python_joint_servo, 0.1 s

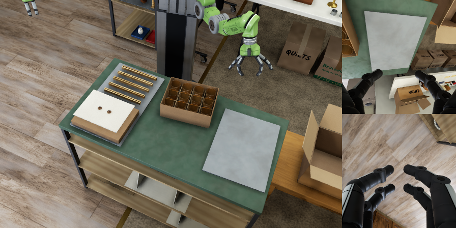R joints 66 66 30 15 124 143 22, 332 -762 320, 0 0 -100, 81 59 0, 15, tips 19 -15 146, 18 15 147, -18 15 146, -18 -15 147. L joints 36 -3 87 50 55 -141 -74, 498 492 331, 34 24 -91, 1 97 26, 126, tips 18 98 131, 18 -104 128, -18 -37 147, -18 37 147. Torso joints 744. Base. Camera 1719 337 1482, -60 -11 -79, -23 97 3
right.servo_j([1.153, 1.144, 0.516, 0.264, 2.166, 2.491, 0.382])
right.gripper.move(0.015)
right.move_thumb(0.019, -0.015, 0.146)
right.move_index(0.018, 0.015, 0.147)
right.move_middle(-0.018, 0.015, 0.146)
right.move_ring(-0.018, -0.015, 0.147)
left.servo_j([0.621, -0.052, 1.525, 0.871, 0.962, -2.466, -1.289])
left.gripper.move(0.126)
left.move_thumb(0.018, 0.098, 0.131)
left.move_index(0.018, -0.104, 0.128)
left.move_middle(-0.018, -0.037, 0.147)
left.move_ring(-0.018, 0.037, 0.147)
torso.move(0.744)
base.move(0.000, 0.000, 0.000)

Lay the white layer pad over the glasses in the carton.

right.servo_j([1.153, 1.153, 0.511, 0.262, 2.163, 2.495, 0.379])
right.move_index(0.018, 0.016, 0.147)
right.move_middle(-0.018, 0.016, 0.146)
left.servo_j([0.620, -0.045, 1.529, 0.865, 0.969, -2.477, -1.280])
left.move_thumb(0.018, 0.098, 0.130)
left.move_ring(-0.018, 0.038, 0.147)
torso.move(0.716)
